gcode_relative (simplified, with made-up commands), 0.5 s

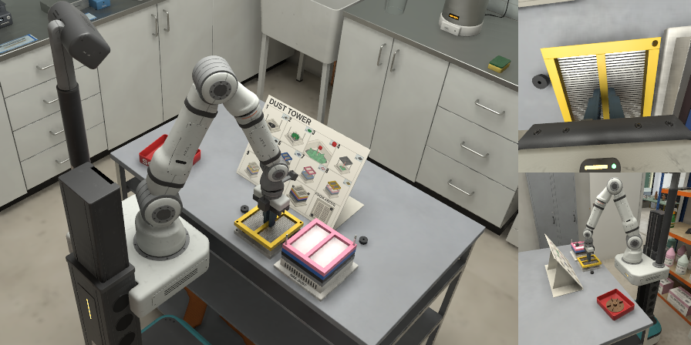R 365 -157 905, 0 0 -100, 1 -100 0, 11. Base. Camera -716 -1026 2283, 58 50 -65, 68 -73 6

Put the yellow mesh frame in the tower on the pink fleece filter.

G91 G1 X-1.0 Y-27.1 Z110.4 A0.0 B0.0 C0.0 S7.4
